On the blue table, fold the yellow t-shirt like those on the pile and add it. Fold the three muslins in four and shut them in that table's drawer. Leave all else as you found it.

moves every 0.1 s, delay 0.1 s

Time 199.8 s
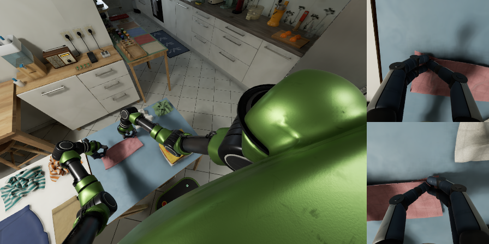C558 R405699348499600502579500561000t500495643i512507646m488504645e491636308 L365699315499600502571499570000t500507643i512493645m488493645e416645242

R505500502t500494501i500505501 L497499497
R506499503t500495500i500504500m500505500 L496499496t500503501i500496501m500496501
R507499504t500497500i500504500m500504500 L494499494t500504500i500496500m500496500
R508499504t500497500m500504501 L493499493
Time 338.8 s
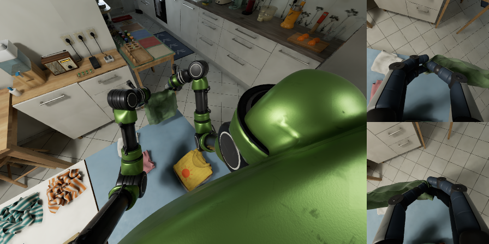C558 R488623388470583547592512538000t500494643i512507645m488506645e533645315 L449623363471583547576490565000t500506643i512493645m488493645e452639264

B486500500
B470500500
B457500500
L505495492501500501500 B450500500
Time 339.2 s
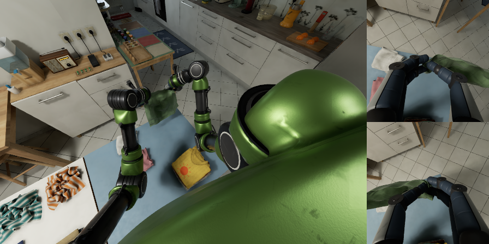C558 R488627382470583546591511539000t500494643i512507645m488506645e534648309 L449627356470583546575490566000t500506643i512493645m488493645e453642257

B452500500
B463500500
B481500500
hold
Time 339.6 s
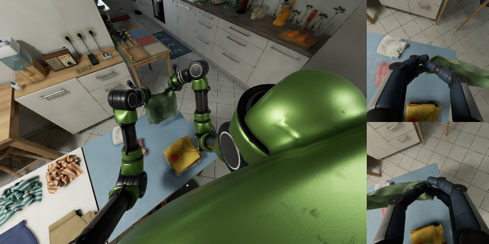C558 R484623386470582548592512537000t500494643i512507645m488506645e527646315 L445623362470582548576490564000t500506643i512493645m488493645e445640265

hold
L496502503
hold
hold
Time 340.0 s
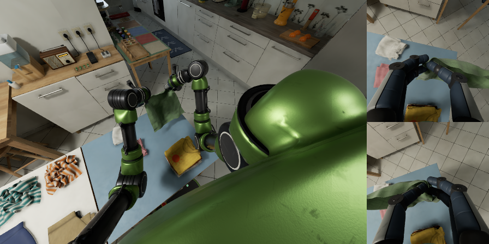C558 R481626388471583547592511537000t500494643i512507645m488506645e527647313 L442626363471583547576490564000t500506643i512493645m488493645e446641262

hold
hold
hold
hold
